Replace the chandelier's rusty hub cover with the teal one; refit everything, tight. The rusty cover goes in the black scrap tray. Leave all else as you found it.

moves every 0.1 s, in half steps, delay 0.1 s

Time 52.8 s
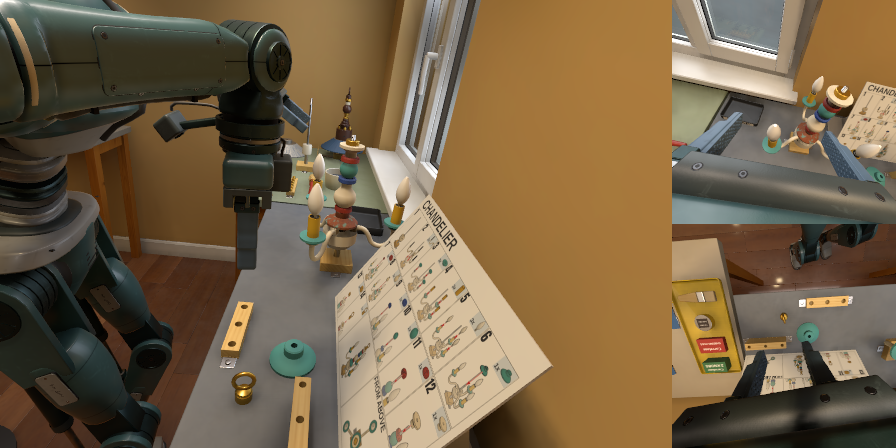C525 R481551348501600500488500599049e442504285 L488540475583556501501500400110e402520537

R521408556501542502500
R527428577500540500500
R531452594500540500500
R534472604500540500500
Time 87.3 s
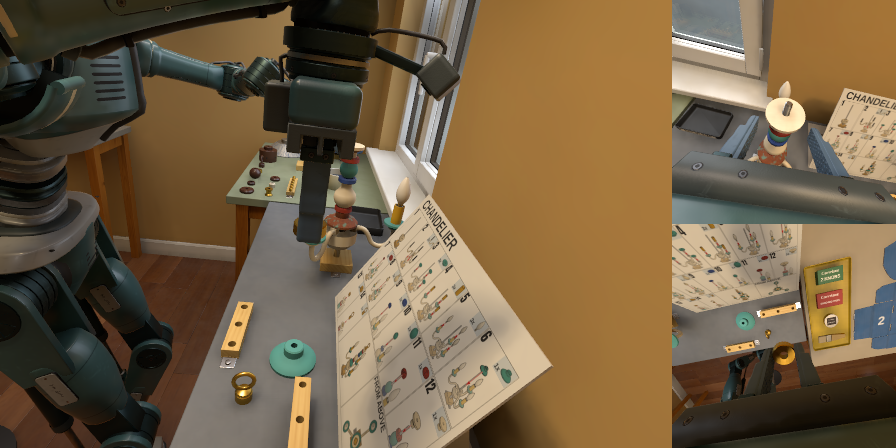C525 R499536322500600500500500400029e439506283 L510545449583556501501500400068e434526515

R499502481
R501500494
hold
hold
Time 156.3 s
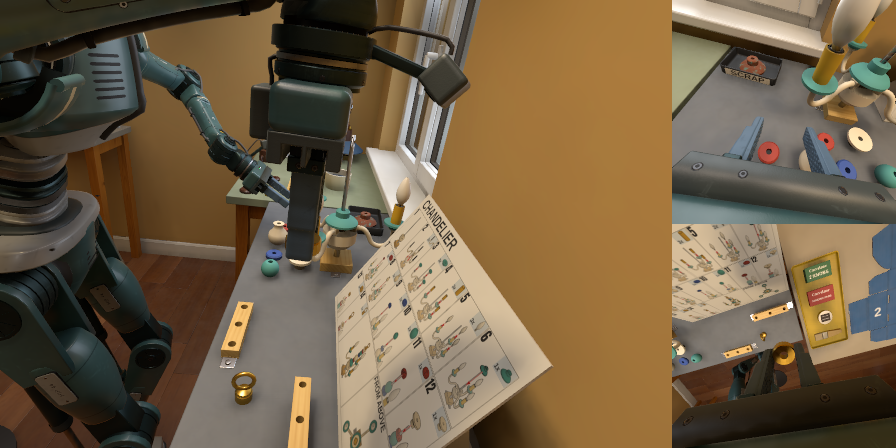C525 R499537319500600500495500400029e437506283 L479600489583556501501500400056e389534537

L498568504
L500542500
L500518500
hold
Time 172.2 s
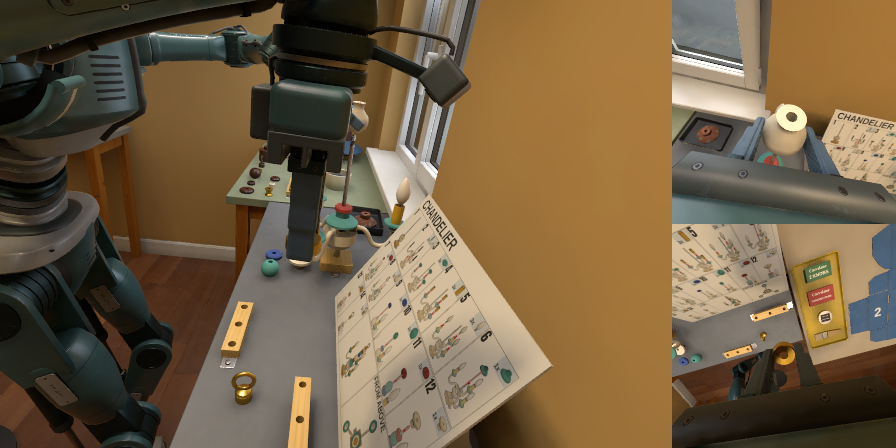C525 R499537319500600500495500400029e437507283 L518532449583556501501500400052e436504514

L499516498
L499516498
L500516500
L498514501
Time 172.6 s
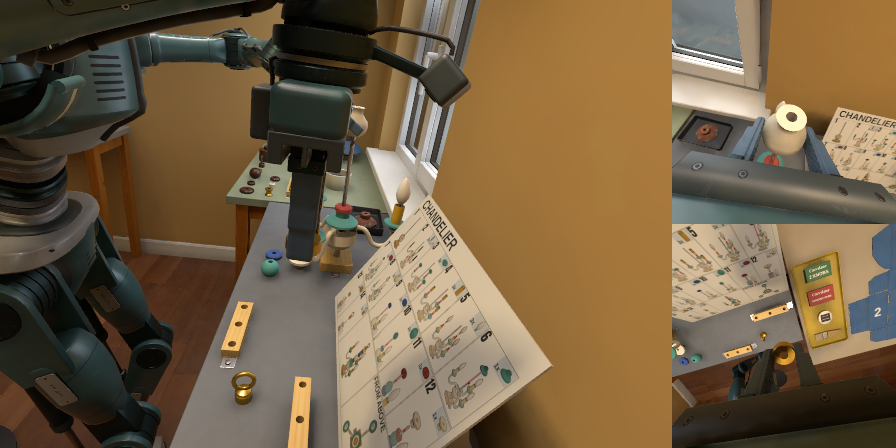C525 R499537319500600500495500400029e437507283 L518536449583556501501500400052e436506514

L498508501
hold
hold
L503506500501500504500
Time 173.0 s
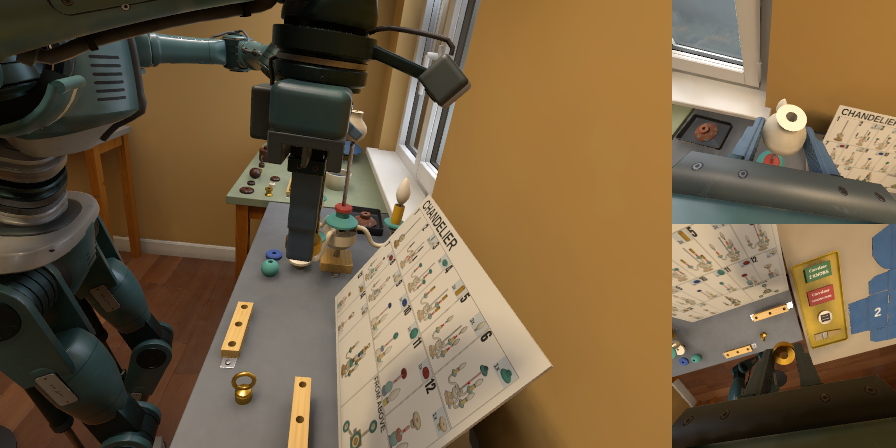C525 R499537319500600500495500400029e437507283 L518537449583556501501500400052e436507514

L503510500500500507500
L502514499499500506500
L502514499
L501518502
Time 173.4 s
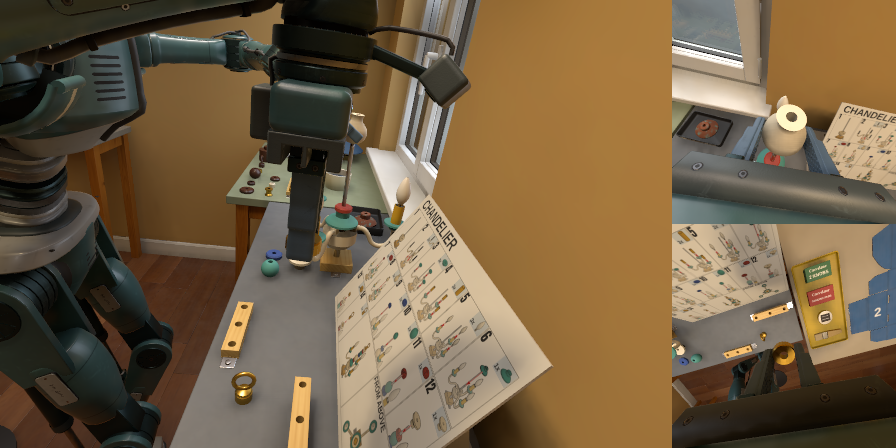C525 R499537319500600500495500400029e437507283 L518539449581559501502500400052e437507513

L503516500
L503510500
L503504500
hold
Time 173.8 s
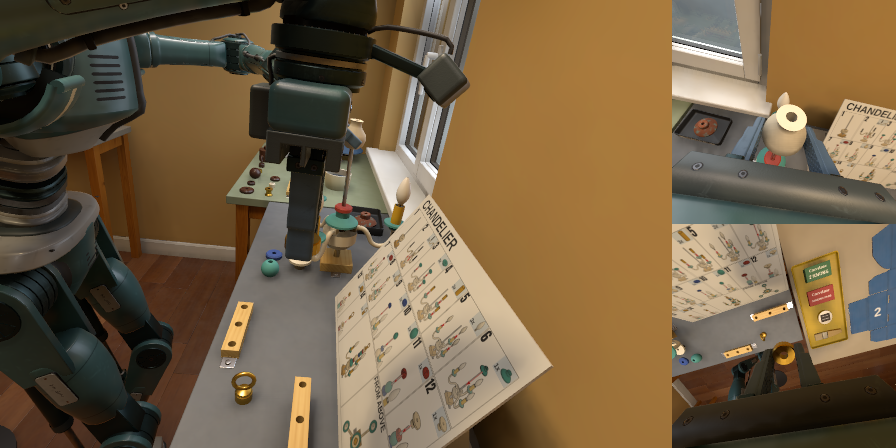C525 R499537319500600500495500400029e437507283 L518542449581559501501500400052e437508513

hold
L500512500499500496500
L500528500500500493500
L500550500501500494500
L500568500
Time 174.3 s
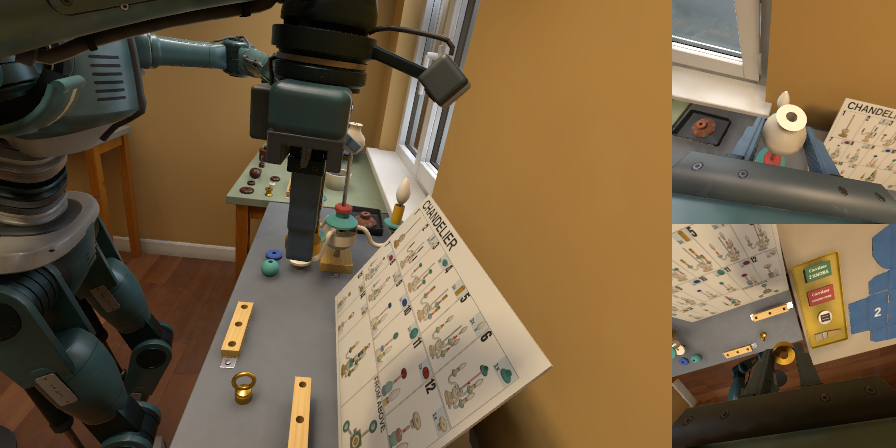C525 R499537319500600500495500400029e437507283 L518546449583556501501500400052e437512514

L500578500
L500582500
L500580500
L499578498
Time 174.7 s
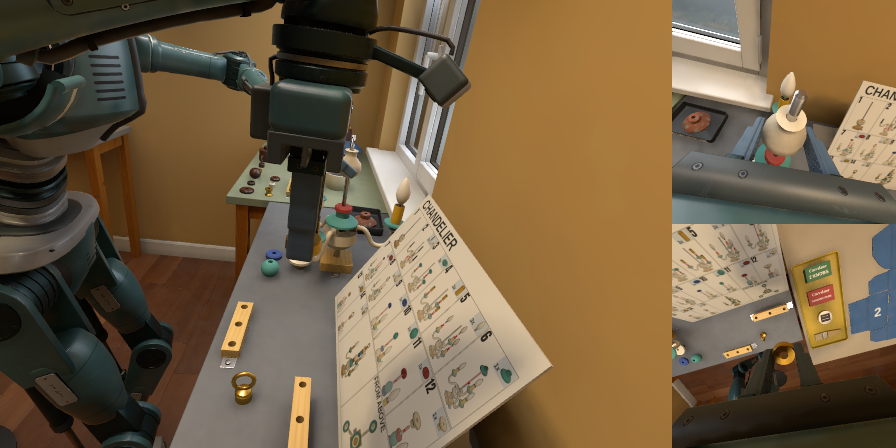C525 R499537319500600500495500400029e437507283 L518563449583556501502500400052e436522513

L500562500
L500544500
L500528500
L500520500
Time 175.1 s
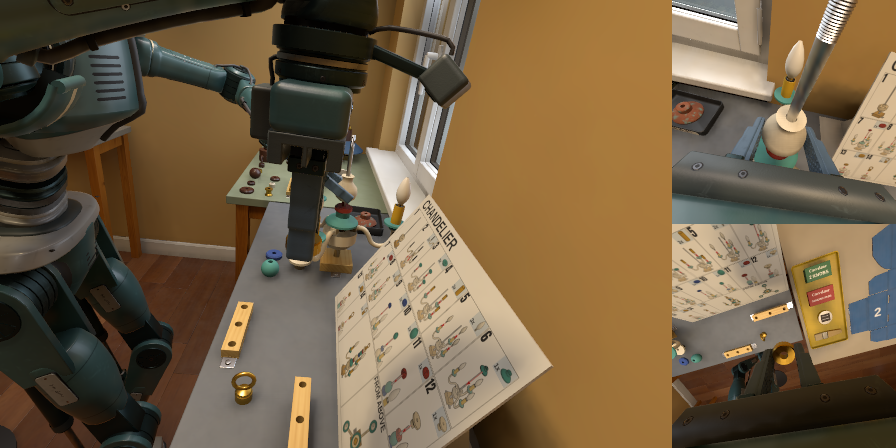C525 R499537319500600500495500400029e437507283 L518575449583556501502500400052e436528511

L500508500
hold
hold
L500500500500500500515
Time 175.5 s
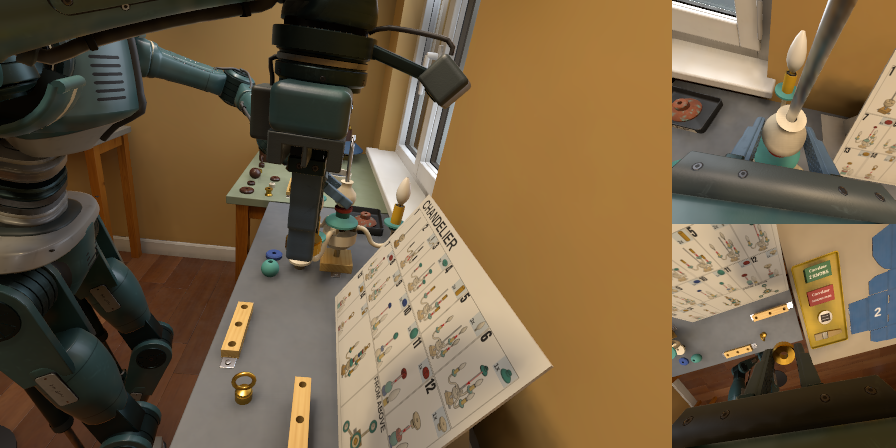C525 R499537319500600500495500400029e437507283 L518576449583556501501500400052e436528511

hold
hold
hold
L493500500
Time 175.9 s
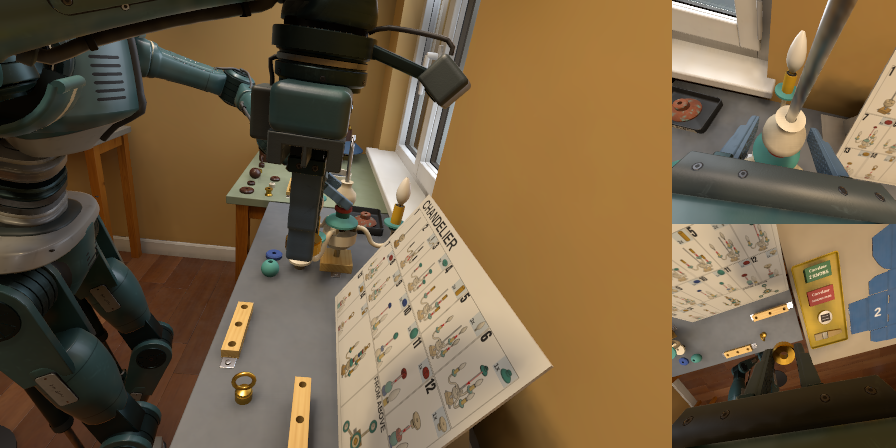C525 R499537319500600500495500400029e437507283 L518576449583556501501500400067e436528511

L480500500
L458502501
L433502499
L414514501
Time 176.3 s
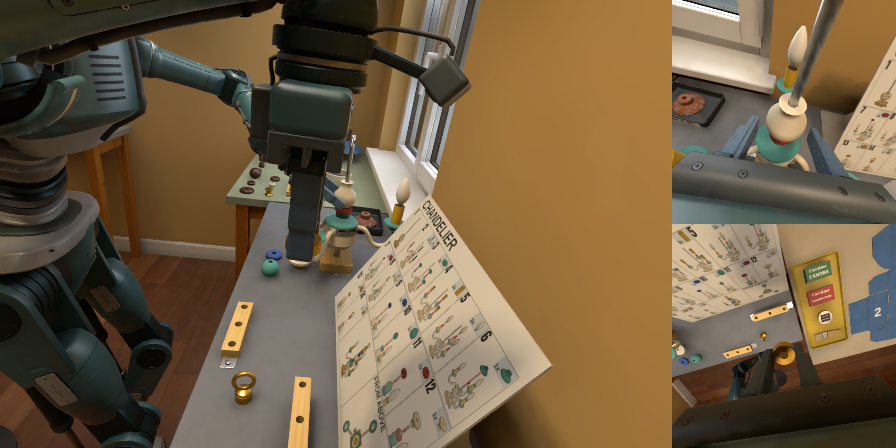C525 R499537319500600500495500400029e437507283 L507577449583556501501500400067e433529514

L405532502499500498500
L404548503e465532520
L406556504
L414566504
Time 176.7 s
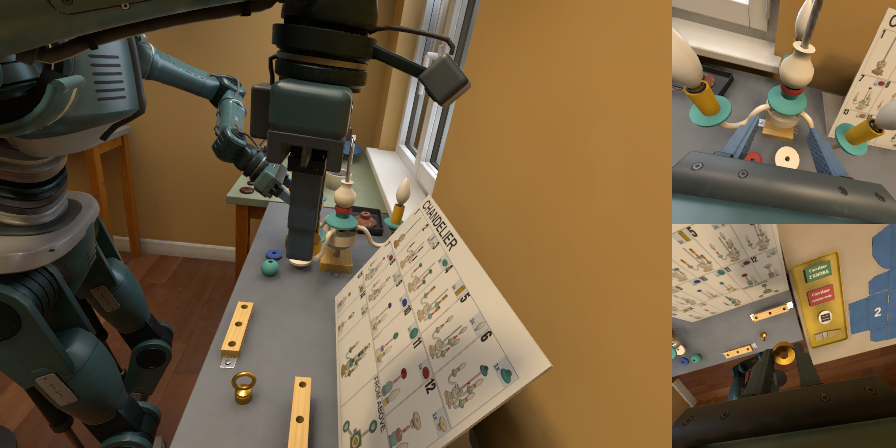C525 R499537319500600500495500400029e437507283 L489585450583556501501500400067e426536519

L425580503
L450588502
L474592502
L490578500
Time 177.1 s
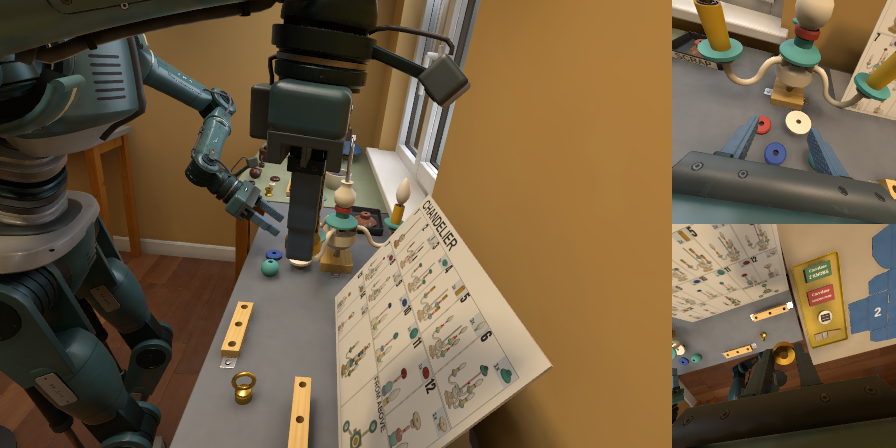C525 R499537319500600500495500400029e437507283 L477603450583556501502500400067e419546518

L497554500
L502528499
L500512500
hold
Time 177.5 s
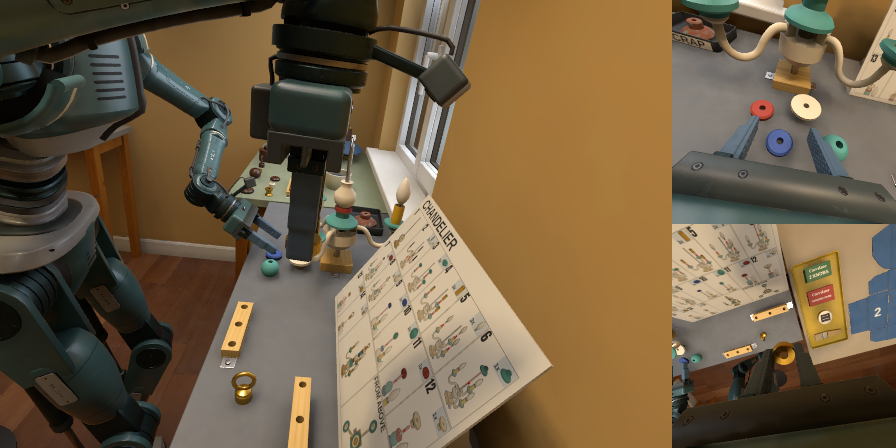C525 R499537319500600500495500400029e437507283 L477611450583556501501500400067e418550516

hold
L500500500
L500504500
L500512500
L500520500
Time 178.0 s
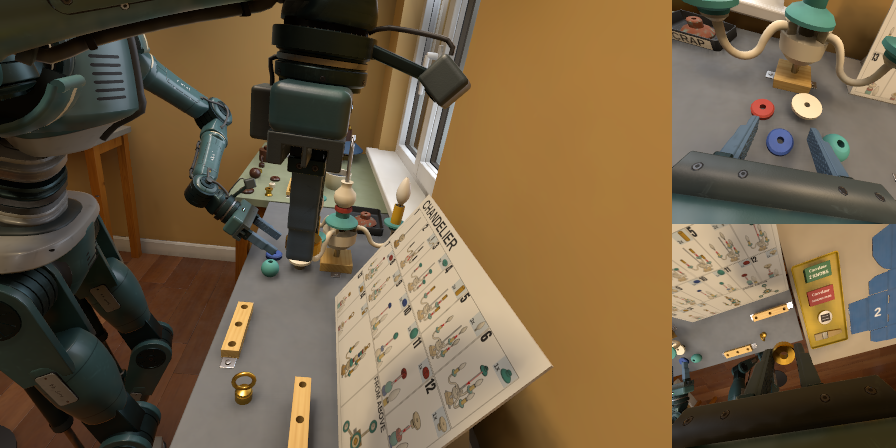C525 R499537319500600500495500400029e437507283 L477612450583556501502500400067e418551516

L500526500
L498526501e502506493
L500520500
L502512499
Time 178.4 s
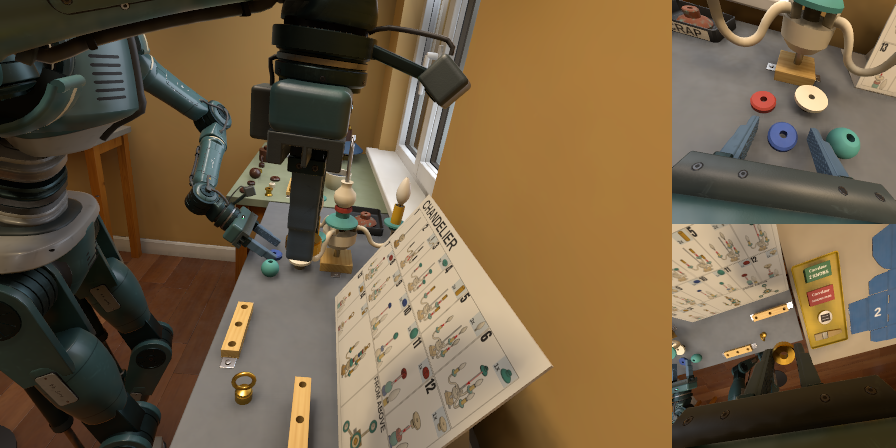C525 R499537319500600500495500400029e437507283 L477617450583556501502500400067e418552515

hold
L498502501
hold
hold
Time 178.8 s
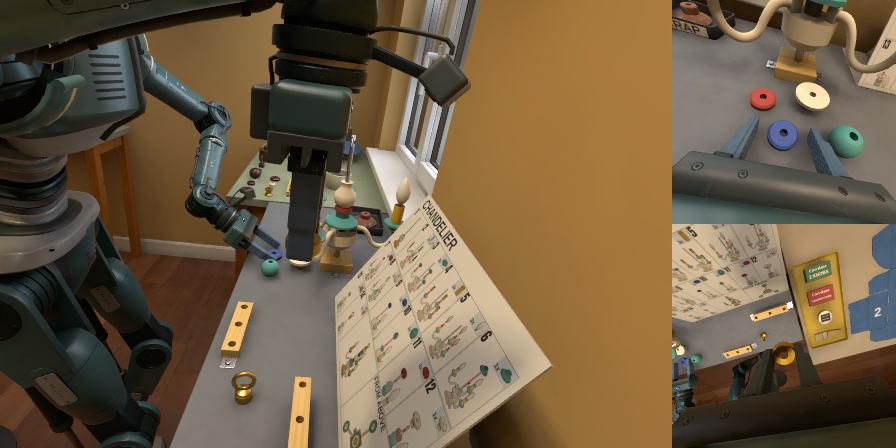C525 R499537319500600500495500400029e437507283 L477618450583556501502500400067e418553514

hold
L500500500500500500460
L500500500500500500460
L500500500500500500460
L500500500500500500460
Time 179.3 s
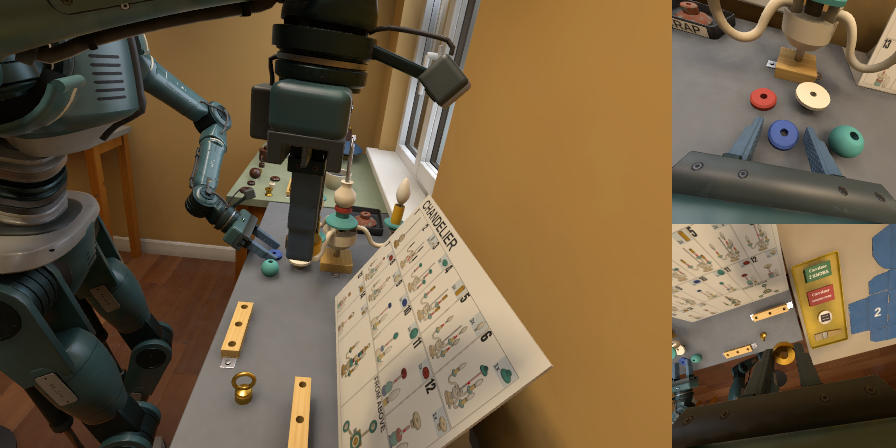C525 R499537319500600500495500400029e437507283 L477618450583556501502500400047e418553514

L500500500500500500460
L500500500500500500490
L500498500500500500490
L500486500500500500490
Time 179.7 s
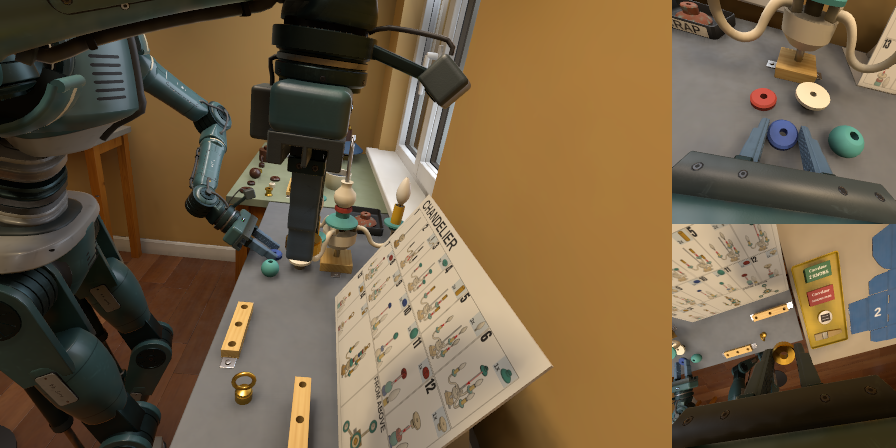C525 R499537319500600500495500400029e437507283 L477618450583556501501500400041e418553514

L501470502
L501446502
L500422500
L500402500
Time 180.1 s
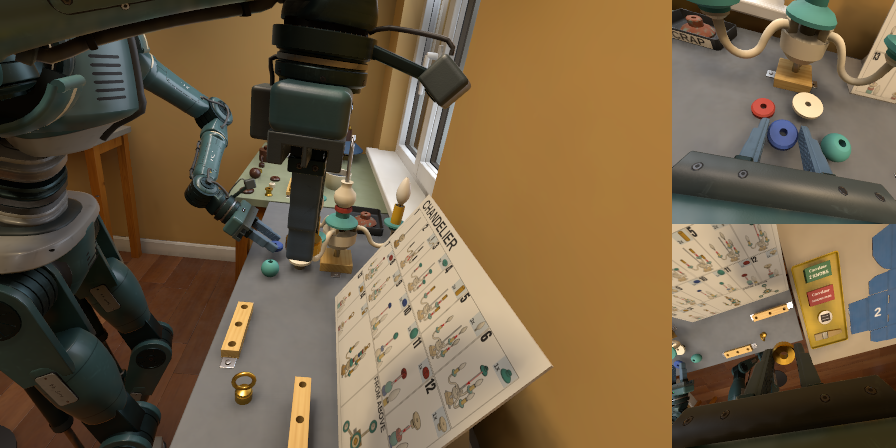C525 R499537319500600500495500400029e437507283 L477607450583556501501500400041e419548518

L500394500e513452521
L503392500e516448518
L504392499e516448515
L507390500e517444513
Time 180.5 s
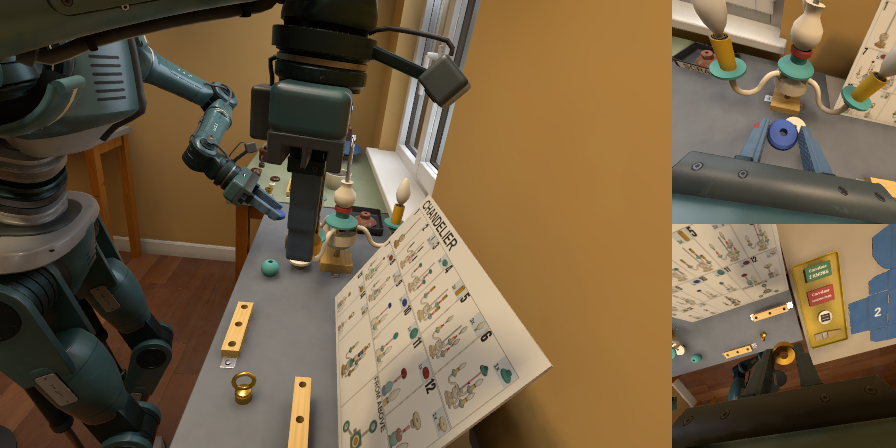C525 R499537319500600500495500400029e437507283 L477584450583556501501500400041e421537522

L510390500
L514390499
L519394499
L522394499
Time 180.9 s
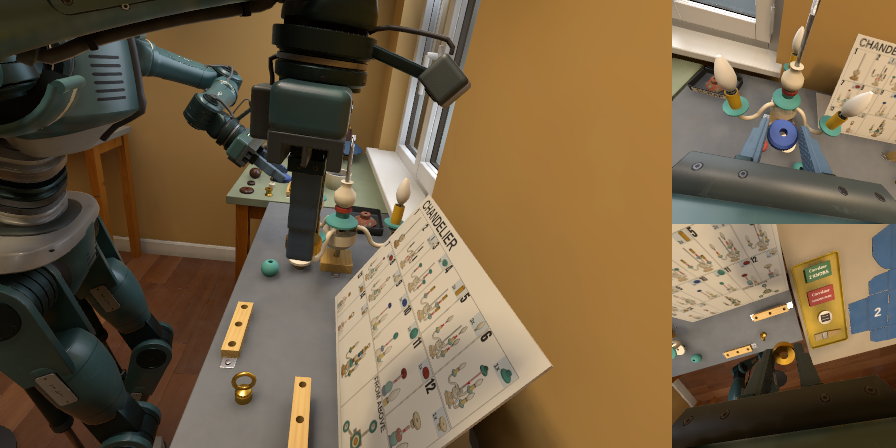C525 R499537319500600500495500400029e437507283 L480561450583556501501500400041e425525523

L524394500
L529394499
L536400498
L556418499
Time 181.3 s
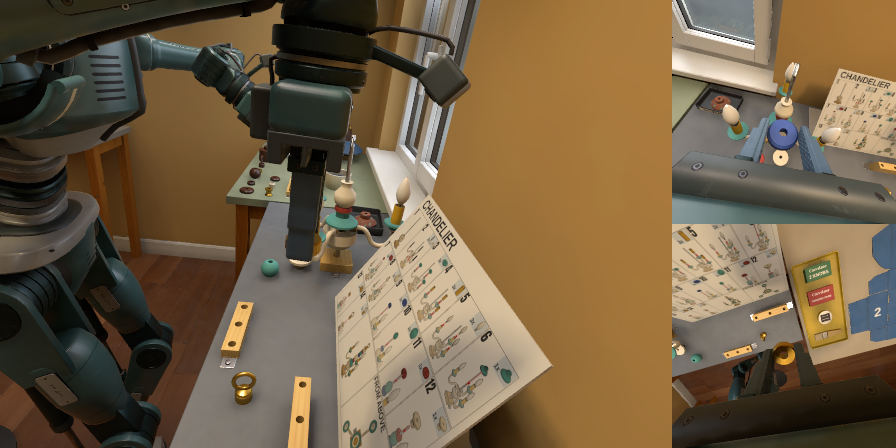C525 R499537319500600500495500400029e437507283 L486539450583556501501500400041e428512523

L576444499
L590472498500500500500
L595492498
L592502497
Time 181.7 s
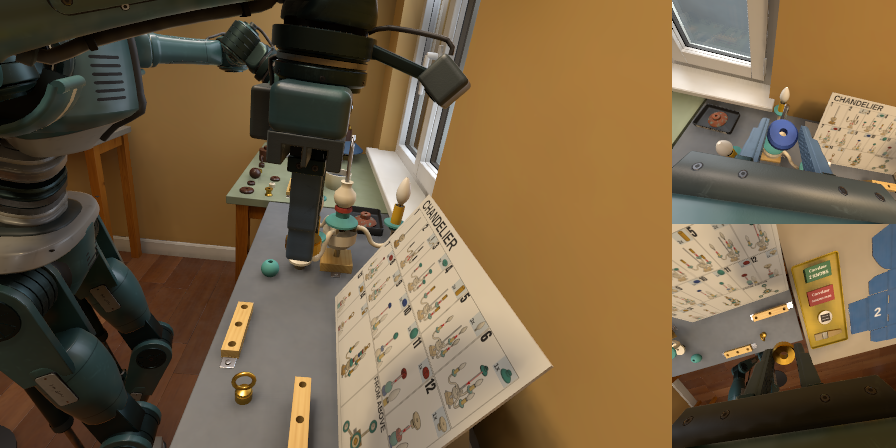C525 R499537319500600500495500400029e437507283 L504531450583556501501500400041e433508518

L579506497
L553512498
L529518499
L510514500
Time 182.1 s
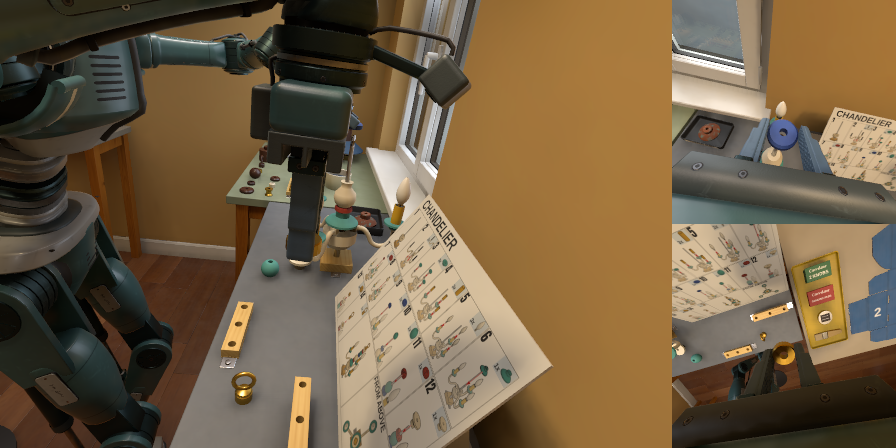C525 R499537319500600500495500400029e437507283 L517533449583556501501500400041e436509514

hold
hold
hold
L500506500
L500512500
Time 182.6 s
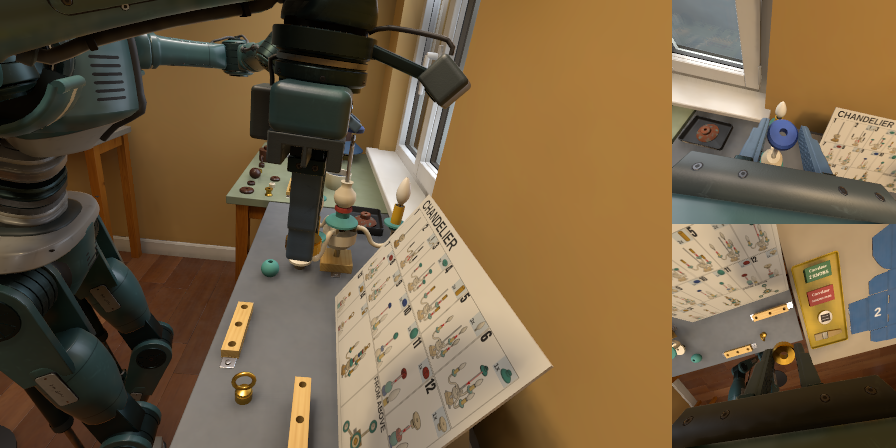C525 R499537319500600500495500400029e437507283 L517534449583556501501500400041e436510514

L500516500
L500516500
L500516500
L500514500
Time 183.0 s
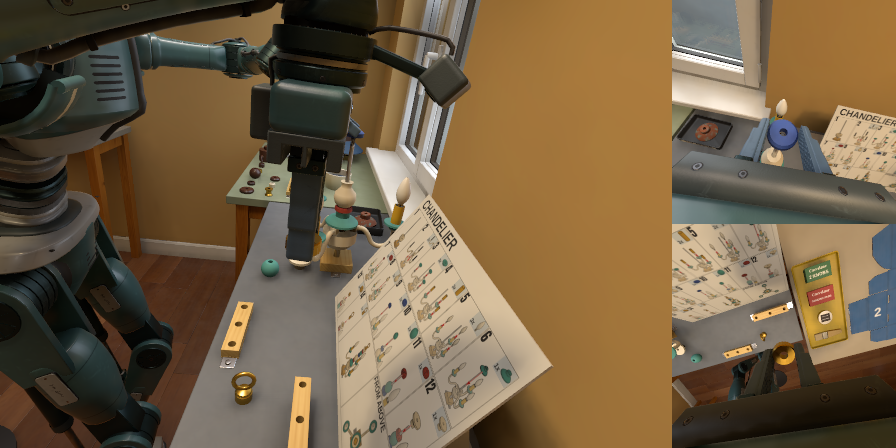C525 R499537319500600500495500400029e437507283 L517537449583556501501500400041e436512514

hold
hold
hold
L500506500500500507500
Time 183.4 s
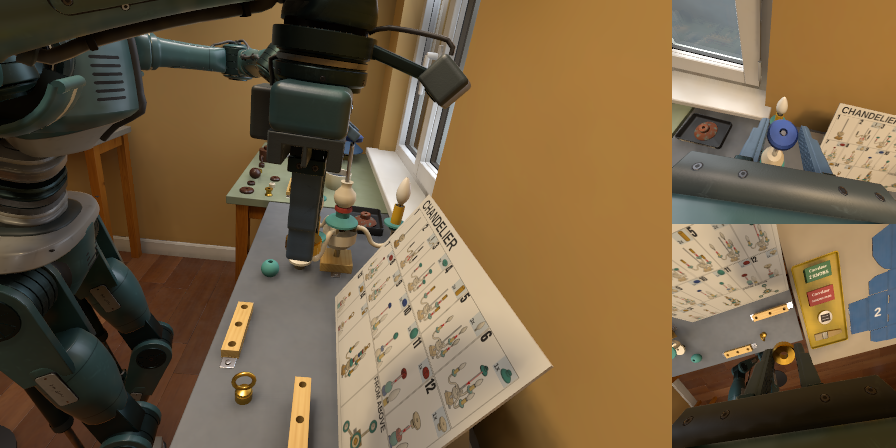C525 R499537319500600500495500400029e437507283 L517538449583556501501500400041e436512514

L500510500499500513500
L502514499500500510500
L500516500
L500518500
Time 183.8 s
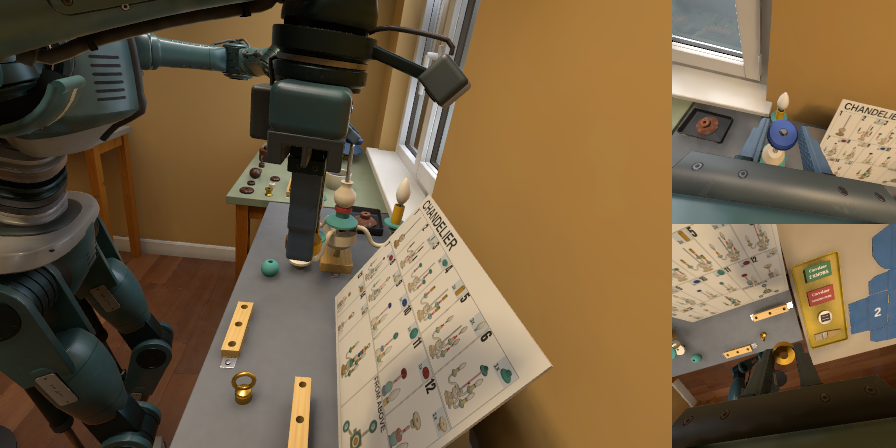C525 R499537319500600500495500400029e437507283 L517540449579561501501500400041e437512513

L500514500
L500510500
hold
hold
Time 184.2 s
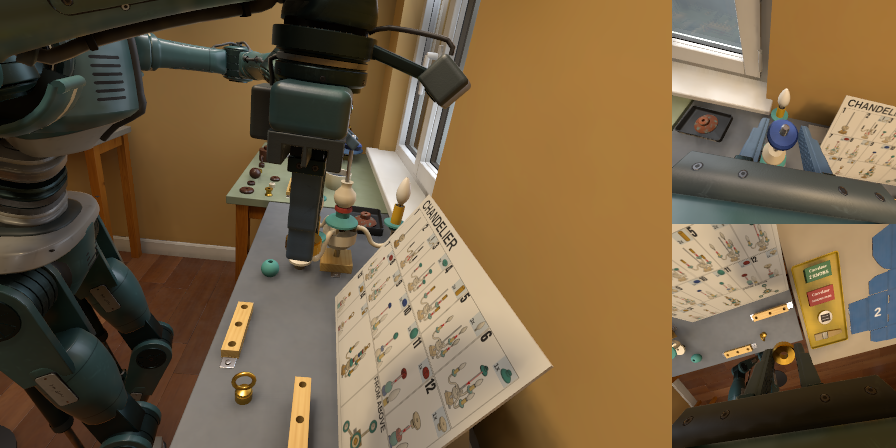C525 R499537319500600500495500400029e437507283 L517543449579561501501500400041e437514513

hold
L500508500500500493500
L498518501501500487500
L498538501
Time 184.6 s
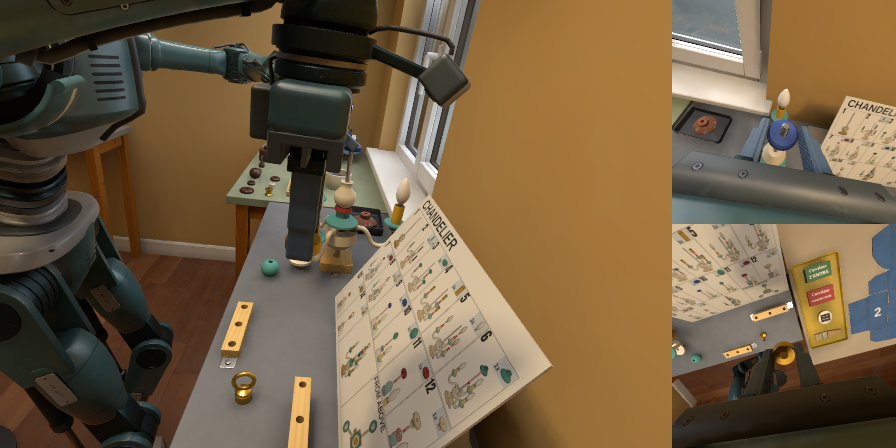C525 R499537319500600500495500400029e437507283 L517546449583556501501500400041e436516514

L500552500
L500562500
L500560500
L500546500499500498500
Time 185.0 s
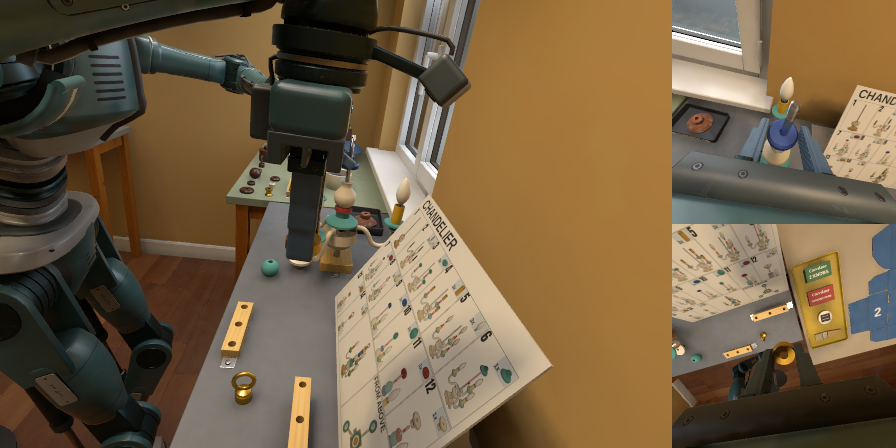C525 R499537319500600500495500400029e437507283 L517557449583556501501500400041e435522514

L500532500
L500520500
L500514500
L500508500
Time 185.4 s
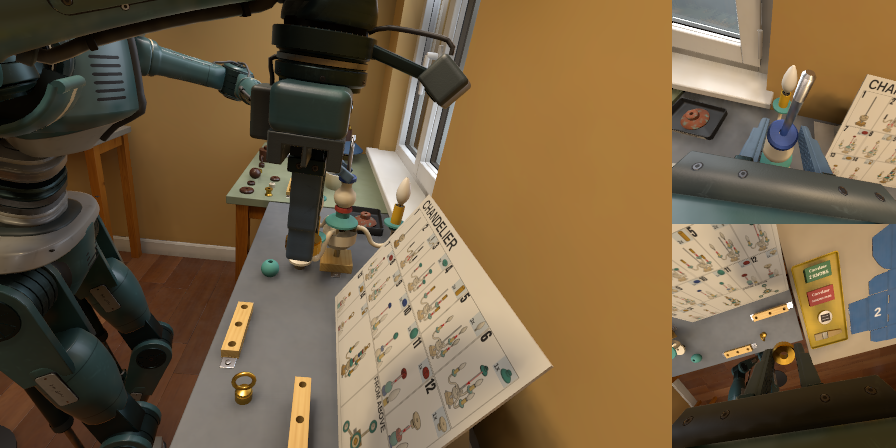C525 R499537319500600500495500400029e437507283 L517562449583556501501500400041e435525514

hold
hold
L500502500500500500515
hold
hold
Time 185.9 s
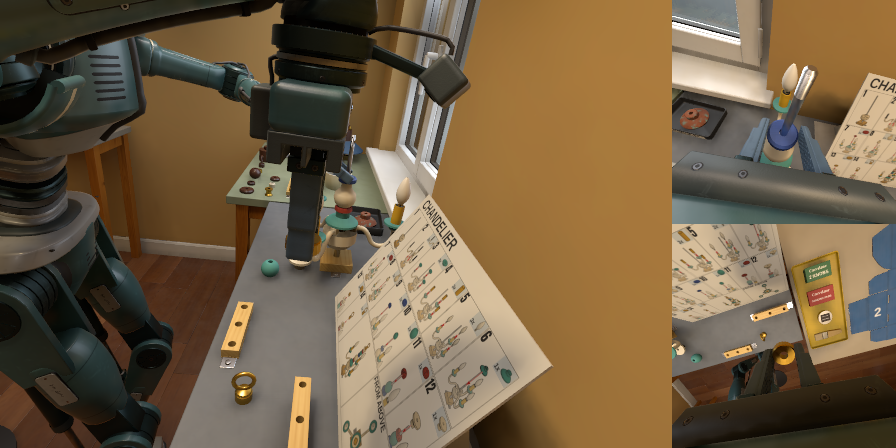C525 R499537319500600500495500400029e437507283 L517562449583556501501500400049e435525514

hold
L493498500
L482498499
L459500498
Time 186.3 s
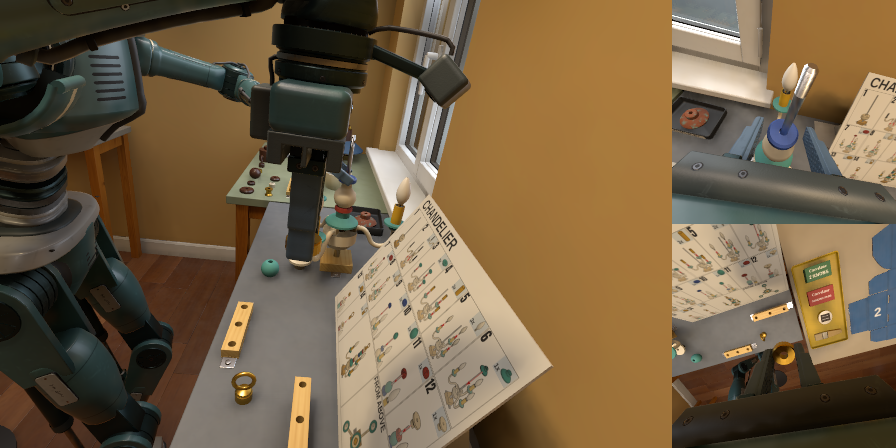C525 R499537319500600500495500400029e437507283 L516562449583556501502500400056e434525514

L435504496e485500516
L421516483
L419534467
L423554455
